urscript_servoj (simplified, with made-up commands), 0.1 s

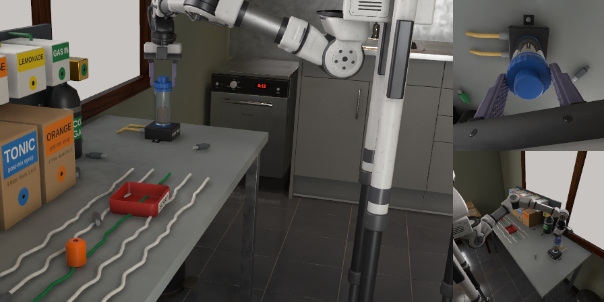R joints -15 112 105 83 66 80 -163, 766 -249 178, -1 0 -100, -98 -17 1, 56. Torso joints 630. Base. Camera 269 1542 547, 15 -94 -30, -98 -17 4
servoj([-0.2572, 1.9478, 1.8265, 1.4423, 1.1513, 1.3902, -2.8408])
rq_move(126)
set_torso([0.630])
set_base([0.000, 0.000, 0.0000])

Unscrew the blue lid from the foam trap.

servoj([-0.2582, 1.9467, 1.8181, 1.4406, 1.1543, 1.3987, -2.7896])
rq_move(101)
set_base([0.000, 0.000, -0.0001])
